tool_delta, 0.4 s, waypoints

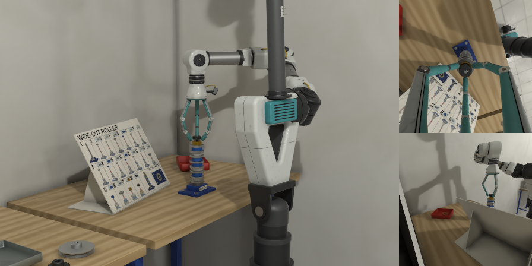R -11 391 2128, 0 100 0, -2 0 -100, 37, tips 0 -25 200, 21 12 199, -22 12 200. Base. Camera 606, 0 17 98, 100 0 0

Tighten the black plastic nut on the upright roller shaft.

R500500500501501382500t500500500i500500500m500500500 B500500500
